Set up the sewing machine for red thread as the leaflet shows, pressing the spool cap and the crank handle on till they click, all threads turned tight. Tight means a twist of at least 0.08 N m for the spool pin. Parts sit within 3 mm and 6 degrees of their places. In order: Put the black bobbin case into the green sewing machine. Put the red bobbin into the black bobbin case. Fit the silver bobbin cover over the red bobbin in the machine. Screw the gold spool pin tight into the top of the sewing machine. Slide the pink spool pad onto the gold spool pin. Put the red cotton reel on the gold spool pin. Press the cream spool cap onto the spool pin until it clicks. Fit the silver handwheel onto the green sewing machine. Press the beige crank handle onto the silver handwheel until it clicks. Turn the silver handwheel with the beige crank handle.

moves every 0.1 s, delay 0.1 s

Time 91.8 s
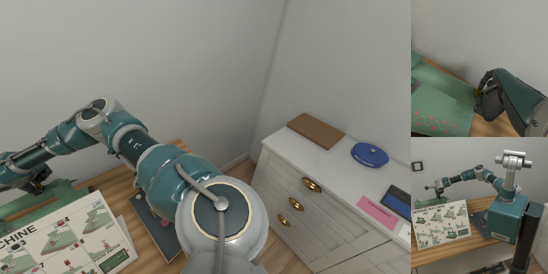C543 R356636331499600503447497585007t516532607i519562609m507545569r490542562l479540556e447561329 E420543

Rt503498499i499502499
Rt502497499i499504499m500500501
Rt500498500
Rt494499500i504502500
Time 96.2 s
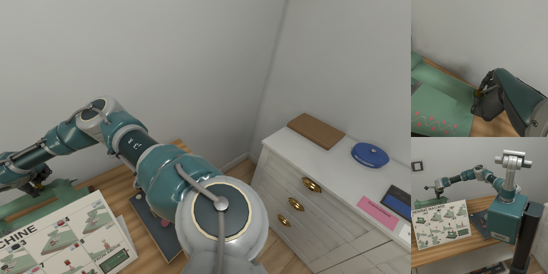C543 R356636331499600503447497585013t519528607i518566608m507545569r490542562l479540556e447561329 E420543

Rt487503500i511496500
Rt492504500i506495500
Rt499506499i500493499
Rt505509498i496491497
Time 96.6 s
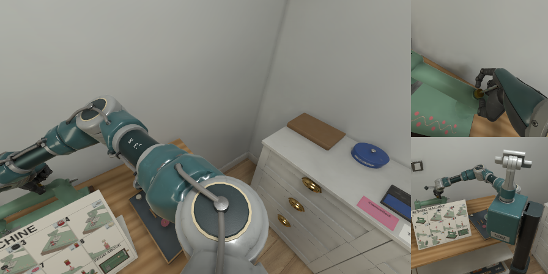C543 R356636331499600503447497585007t505531607i529561609m507545569r490542562l479540556e447561329 E420543

Rt506509498i495491497
Rt507506498i496494497
hold
Rt507505497i495494496
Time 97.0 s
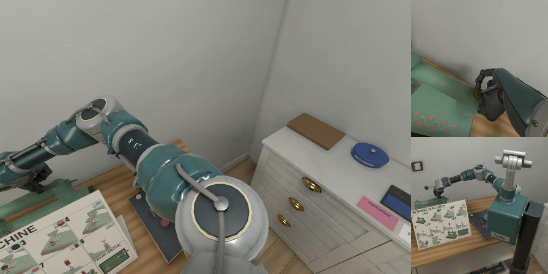C543 R356636332499600503447497585003t507534607i528559609m507545569r490542562l479540556e447561329 E420543

Rt508505497i495494496
Rt509505497i495494496
Rt509505496i495493496
Rt508506496i495492496
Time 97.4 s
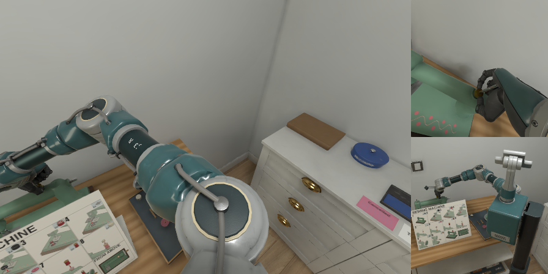C543 R356636332499600503447497585006t511533607i524561609m507545569r490542562l479540556e447561329 E420543

Rt507507496
hold
Rt503498499i500501500
Rt502497499i499504500
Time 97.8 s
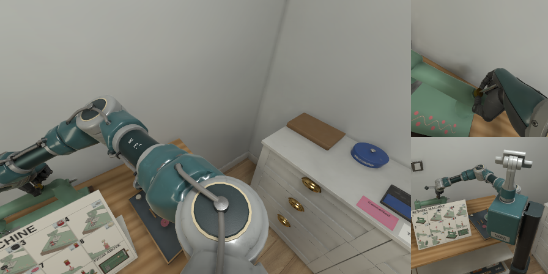C543 R356636332499600503447497585008t518531607i518562609m507545569r490542562l479540556e447561329 E420543

Rt501497499
Rt496499500i504503500
Rt490501500i509499499
Rt487502500i512496499
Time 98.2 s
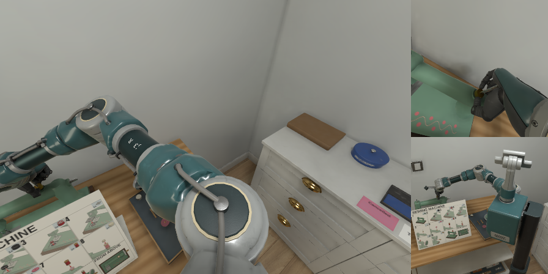C543 R356636331499600503447497585013t517528607i519566609m507545569r490542562l479540556e447561329 E420543

Rt490503500i509495500
Rt496505499i503494499
Rt503508499i497492498
Rt506510498i494491497
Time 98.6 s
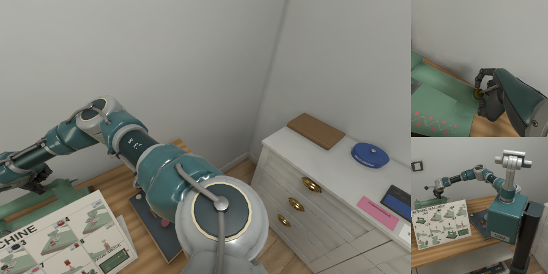C543 R356636331499600503447497585006t506532606i530560608m507545569r490542562l479540556e447561329 E420543

Rt506506499
Rt507506498
hold
Rt508505497i495494496
